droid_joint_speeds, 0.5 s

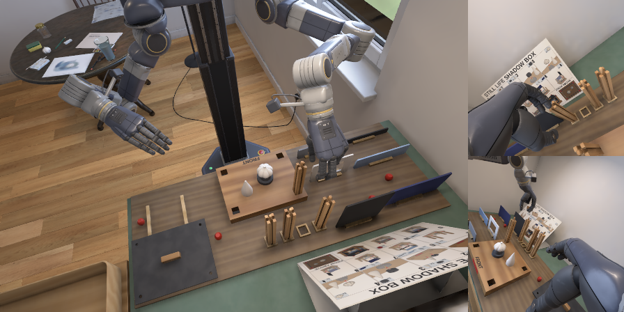R joints 78 47 -42 110 91 -94 -17, 410 -275 1156, 13 39 -91, 78 53 34, 96, tips 15 -12 123, 21 106 124, 4 106 125, -13 107 122, -28 104 102. L joints 26 84 -71 76 52 -80 46, 636 115 1130, 1 0 -100, -100 0 -1, 38, tips 15 -20 124, 24 -74 126, 6 -73 126, -10 -40 64, -22 -39 58. Torso joints 667. Base. Camera 953 -127 1708, -59 7 -80, 27 95 -12

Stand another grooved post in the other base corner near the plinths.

[0.01, -0.01, 0.00, 0.01, 0.00, 0.00, 0.00, 0.00, 0.000, 0.000, 0.000, 0.000, 0.000, 0.000, 0.000, 0.000, 0.000, 0.000, 0.000, 0.000, 0.000, 0.000, 0.000, -0.20, -0.04, -0.03, -0.62, 0.03, 0.32, -0.31, 0.60, 0.000, 0.000, 0.000, 0.000, 0.000, 0.000, 0.000, 0.000, 0.000, 0.000, 0.000, 0.002, 0.001, -0.001, 0.002, 0.001, 0.000, 0.000, 0.000]
